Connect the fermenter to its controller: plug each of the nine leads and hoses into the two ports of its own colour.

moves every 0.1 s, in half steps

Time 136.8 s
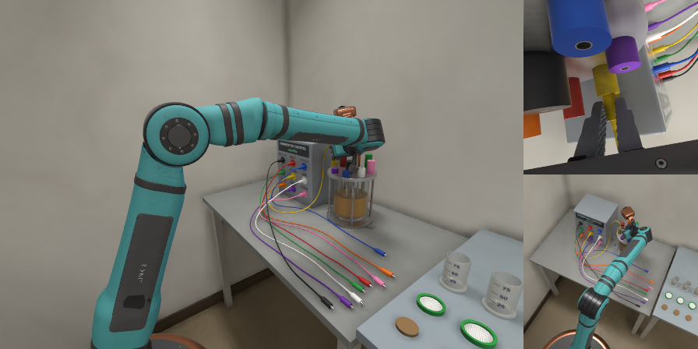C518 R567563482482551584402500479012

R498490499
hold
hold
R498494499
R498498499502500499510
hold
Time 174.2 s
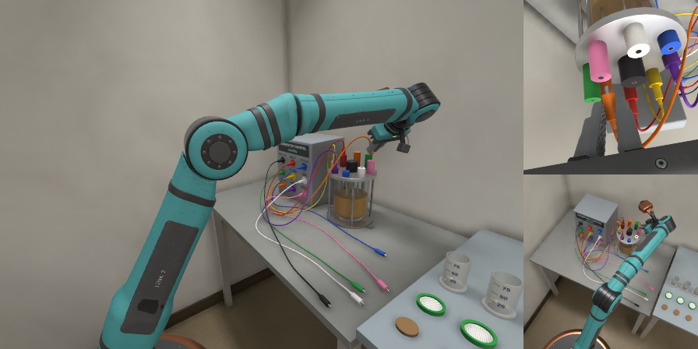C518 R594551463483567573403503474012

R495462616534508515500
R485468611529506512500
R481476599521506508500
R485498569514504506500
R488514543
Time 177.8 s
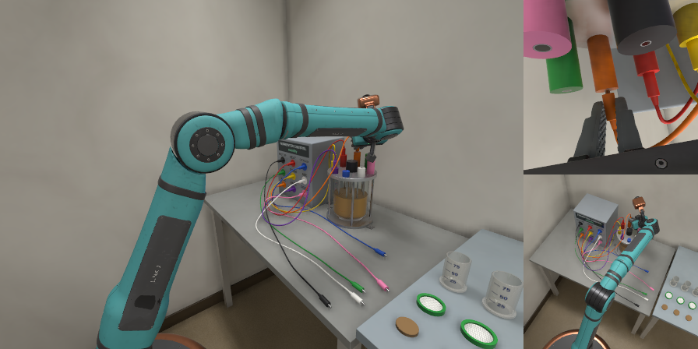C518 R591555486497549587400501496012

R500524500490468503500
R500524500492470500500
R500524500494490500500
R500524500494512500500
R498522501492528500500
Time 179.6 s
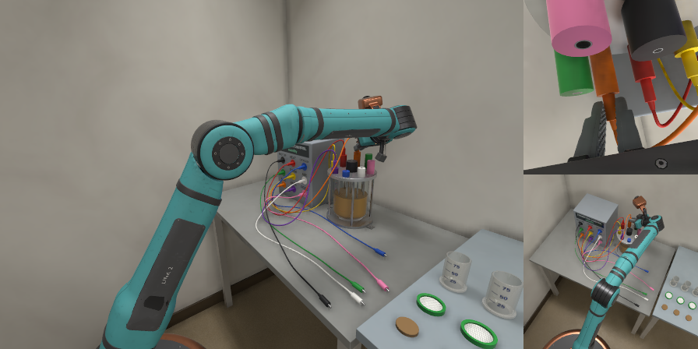C518 R591556486482551584402500479012

R498520501496508499500
R498522501494518500500
R498524501494526500500
R498522501494524500500
R498522501494508502500
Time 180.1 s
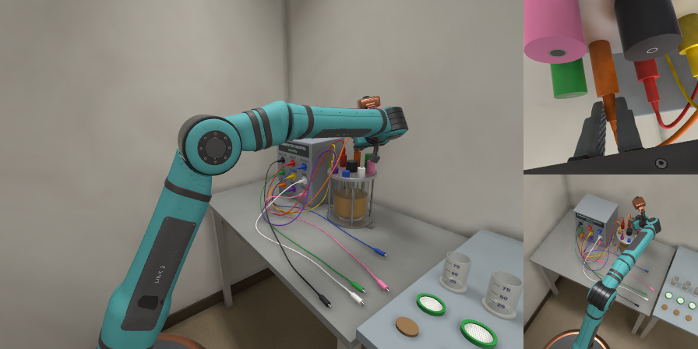C518 R591556486494551586400501493012

R498522501494490502500
R498522501494478502500
R500520500494474500500
R500514500494480500500
R500504500496490499500
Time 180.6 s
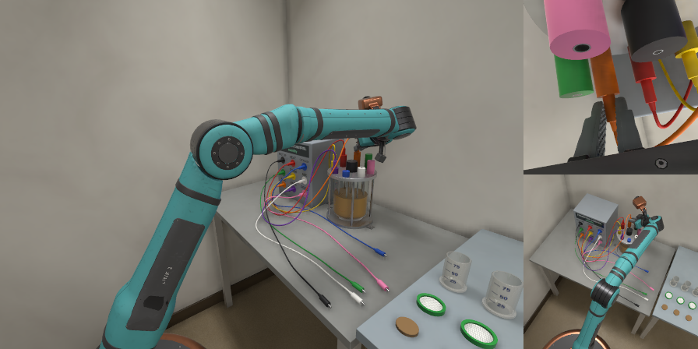C518 R591556486482551584402500479012

R498496501500498500500
R498490499502500499500
R498488499
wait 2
R498494499
R499498498502500499510
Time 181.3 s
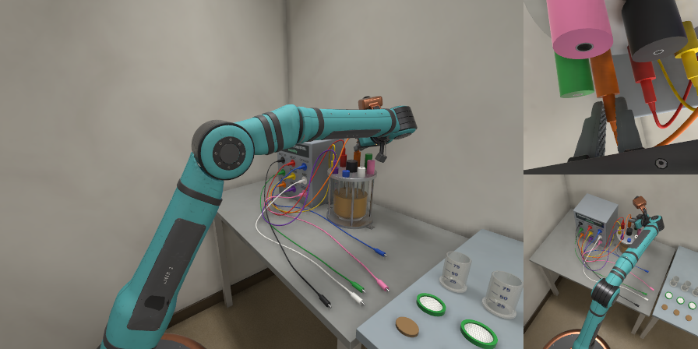C518 R591556486482551584402500479016

hold
R499500498
hold
hold
hold
R503490476
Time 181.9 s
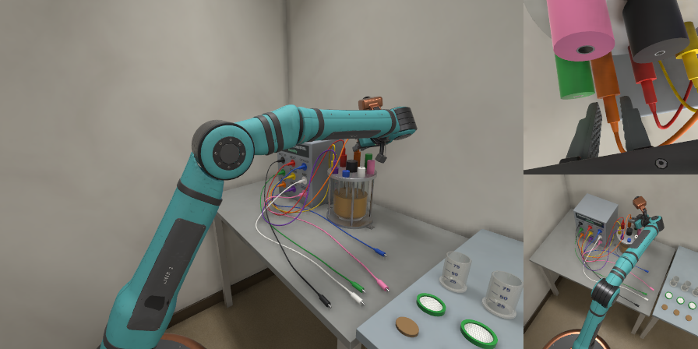C518 R591557486481550584402500479022

R507484454
R514478427498500499500
R518480413493500498500
R520490398481498493500
R516498385472496490500
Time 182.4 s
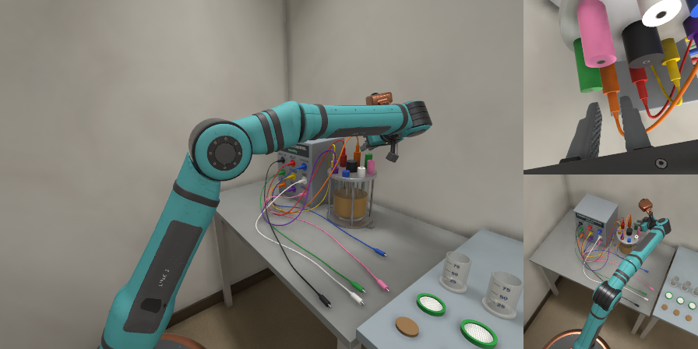C518 R593554474482553583402500478022

R489508378467494487500
R460516378465496487500
R431522385467496487500
R416524391467496489500
R411528395470496490500
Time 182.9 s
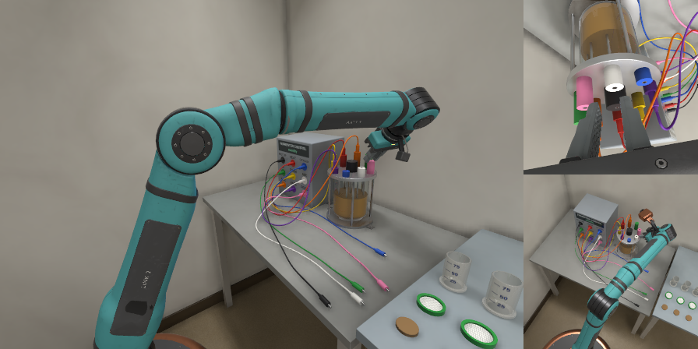C518 R587557448485573567403504475022

R409528397470496490500
R409528397470496490500
R409526396470496490500
R409526396470496490500
R411526395470494490500
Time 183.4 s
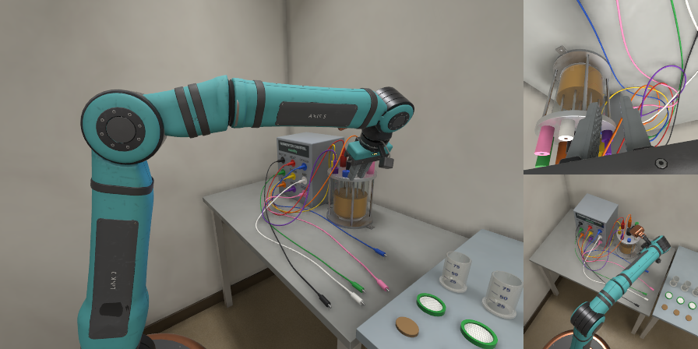C518 R565564422490588547404505471022

R411524395470494490500
R411524395470496490500
R409526396469496488500
R409528397467496489500
R414538398465496487500
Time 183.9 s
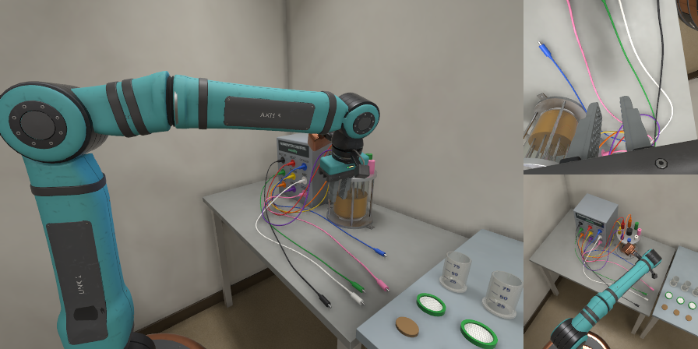C518 R545571399497597525406506466022

R419548403463496486500
R428562411458494485500
R440572424456494486500
R455582438456494486500
R467586453456494484500
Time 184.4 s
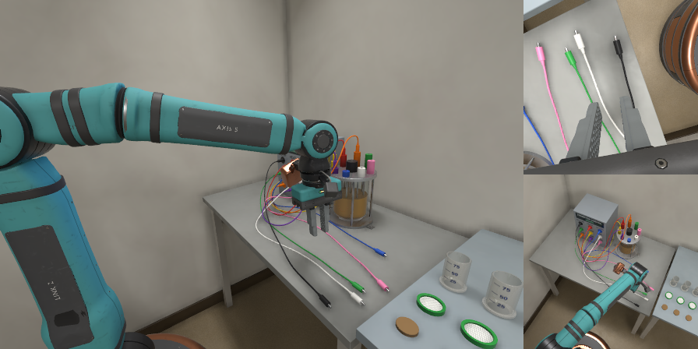C518 R530585380507600494408504461022

R480592466458494483500
R489594476458494483500
R495588485463494486500
R499580490465496487500
R500562494472496490500
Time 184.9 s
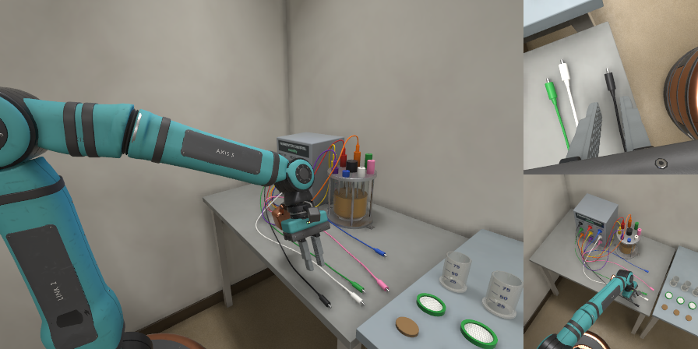C518 R527606374519591464410501456022

R501548498479498492500
R499524498
hold
R499500498
R498498499500498500500
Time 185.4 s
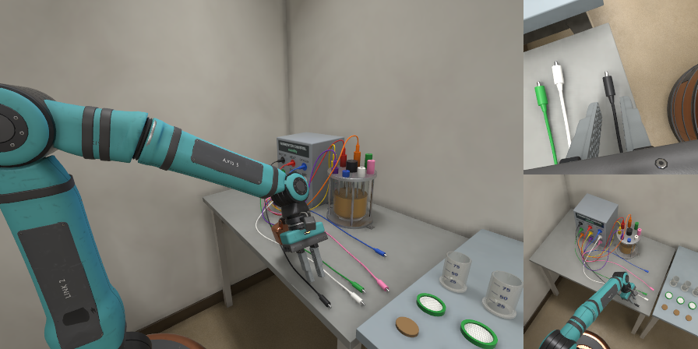C518 R527612374522587456411500455022

hold
hold
R500498500
R500498500
hold
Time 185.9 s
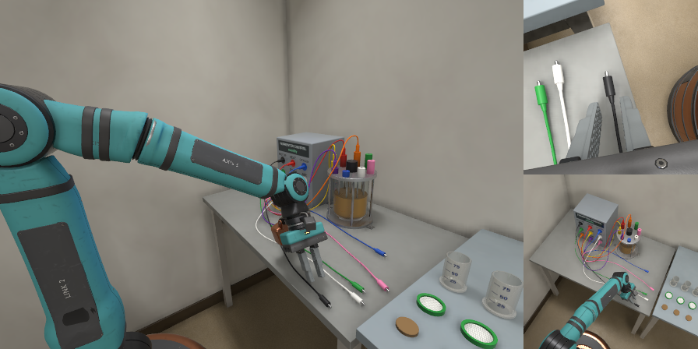C518 R528612374523587456411500454022

R501498502
hold
hold
R498498499
R498498499
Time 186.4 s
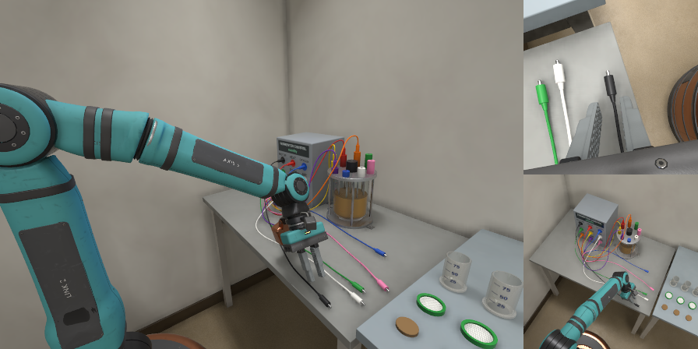C518 R528612374523587456411500454022

hold
R502506493
R509518481
R512528471500502500500
R514534469
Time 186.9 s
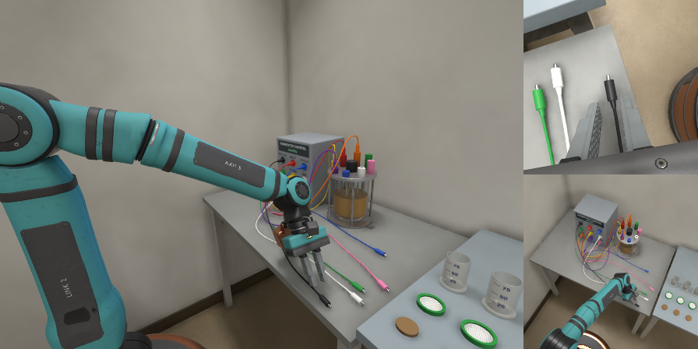C518 R529615372522587456411500455022

R511532474
R507528481
R505524488
R503522495
R501516496
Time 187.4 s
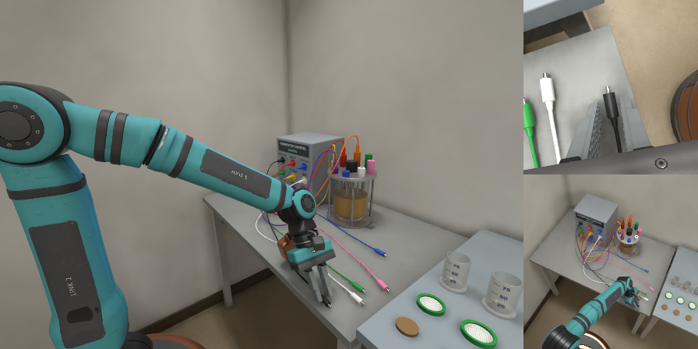C518 R531622368522587456411500455022

R499508498
hold
hold
R498498499499500498478
hold
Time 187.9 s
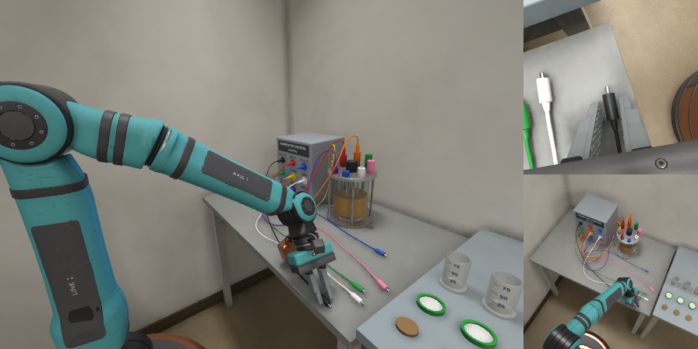C518 R531623368523587455411500455013

hold
hold
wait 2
R501478502
R501456504502500501500
R503430510507500502500
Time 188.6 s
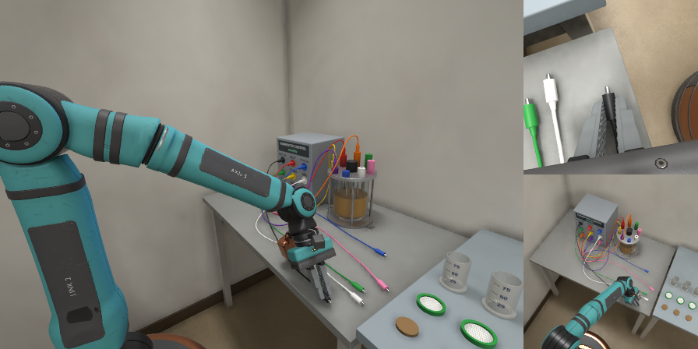C518 R531619368522587456411500455012

R507418517512502505500
R517406530521504508500
R526400545531504512500
R533394555537504514500
R533394561539506513500
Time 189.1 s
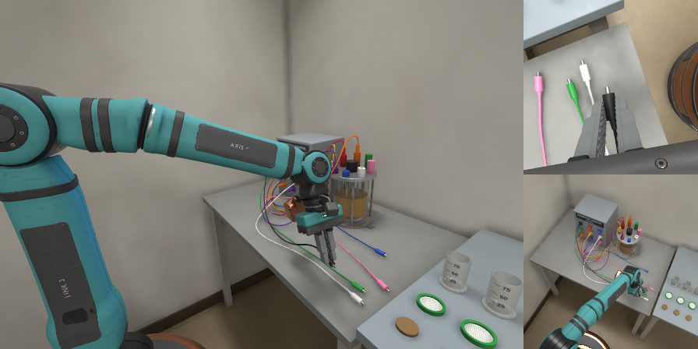C518 R536598377514596475409503458012

R536396565539506513500
R539402568540506515500
R542412573542506515500
R546420578542506515500
R550430583542506515500
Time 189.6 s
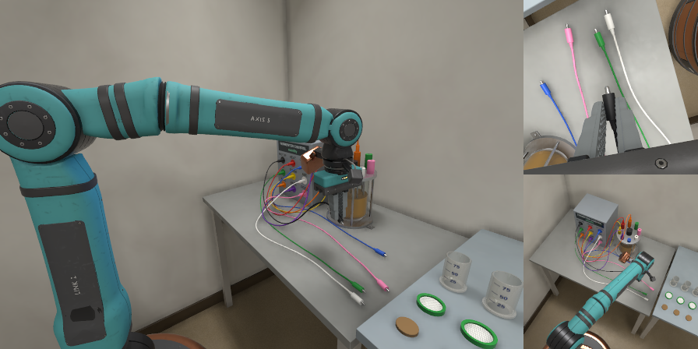C518 R546577393503600506407505463012

R554438591540504515500
R560448597542506515500
R563454600542506515500
R565460602542506515500
R566462604542506515500
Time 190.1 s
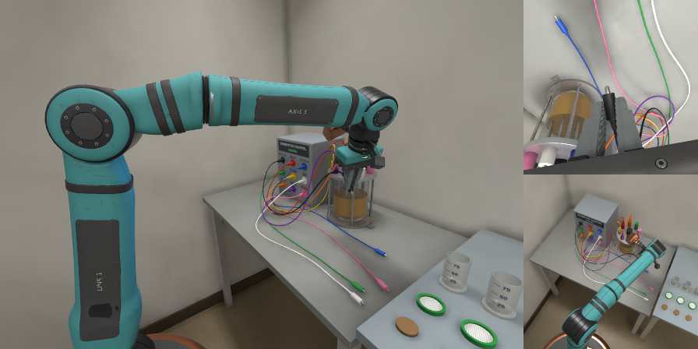C518 R560566415493593537405505469012

R568464605542506515500
R569462607542506515500
R568462605542506515500
R566462606542506515500
R565462606542506515500
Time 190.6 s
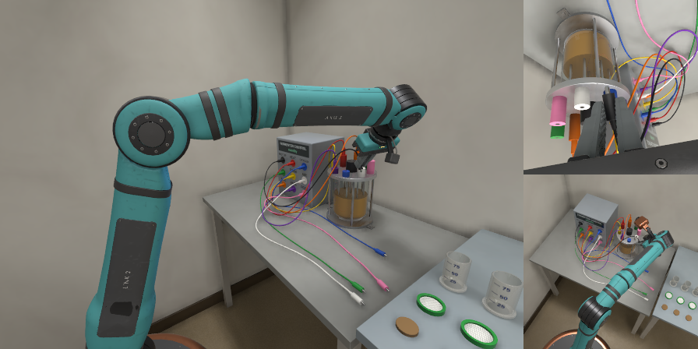C518 R576557438486576564403503474012

R560462612542506515500
R541468617539506513500
R519474622535506513500
R497482616528506510500
R486492600521504508500
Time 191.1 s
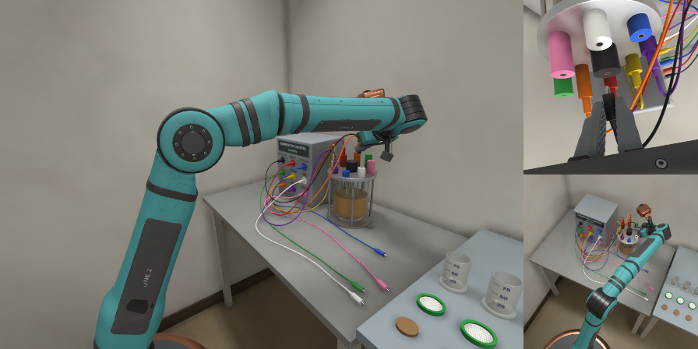C518 R583551464482554582402501478012

R484508572514502504500
R488522543507502502500
R493520519
R497512505
hold
